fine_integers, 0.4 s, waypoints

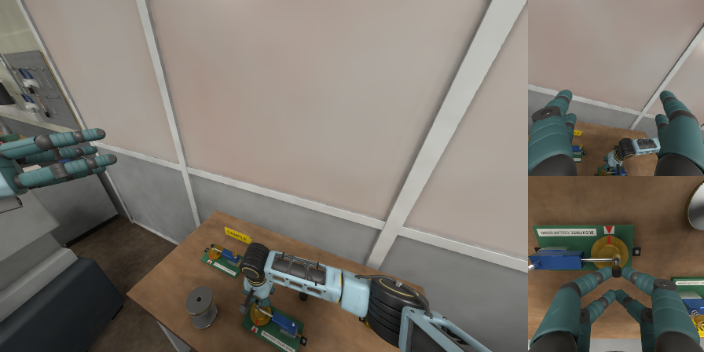R 451 -9 96, 9 -5 -99, 49 87 0, 9, tips 19 -11 130, 19 13 131, -19 5 131, -19 -6 131. L 428 258 620, 74 -67 -7, -59 -70 41, 112, tips 19 66 131, 19 -66 131, -19 -66 131, -19 66 131. Base. Camera 144 -4 737, 86 -5 -50, -6 -100 0
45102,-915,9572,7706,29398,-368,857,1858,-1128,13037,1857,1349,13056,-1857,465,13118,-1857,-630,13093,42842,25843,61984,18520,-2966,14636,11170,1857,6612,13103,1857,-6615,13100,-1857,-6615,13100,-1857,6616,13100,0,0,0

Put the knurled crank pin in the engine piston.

45113,-858,8407,7719,29424,-260,0,1858,-259,12657,1857,56,12528,-1857,-1012,12360,-1857,845,12388,42839,25857,61983,18526,-2980,14650,11170,1857,6612,13103,1857,-6616,13100,-1857,-6616,13100,-1857,6616,13100,3,-4,-1
